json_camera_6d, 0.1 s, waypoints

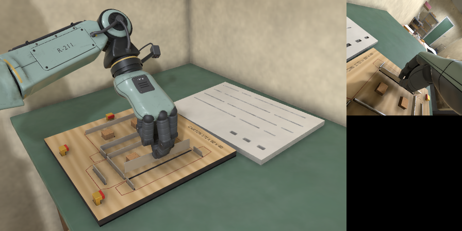R -30 67 684, 4 91 41, 58 31 -75, 0, tips 19 48 148, 30 64 150, 8 64 149, -13 52 67. Base. Camera 447, -5 -87 -48
{"arm": {"position": [-0.030, 0.067, 0.684], "rotation": [0.810, -0.273, 0.518, 0.584, 0.310, -0.750], "gripper": 0.000, "thumb": [0.019, 0.048, 0.148], "index": [0.030, 0.064, 0.150], "middle": [0.008, 0.064, 0.149], "ring": [-0.013, 0.052, 0.067]}, "base": [0.000, 0.000, 0.000]}

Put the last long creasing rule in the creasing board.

{"arm": {"position": [-0.028, 0.076, 0.685], "rotation": [0.810, -0.273, 0.519, 0.585, 0.310, -0.749], "gripper": 0.000, "thumb": [0.021, 0.063, 0.143], "index": [0.029, 0.056, 0.147], "middle": [0.007, 0.057, 0.146], "ring": [-0.013, 0.052, 0.067]}, "base": [0.000, 0.000, 0.000]}
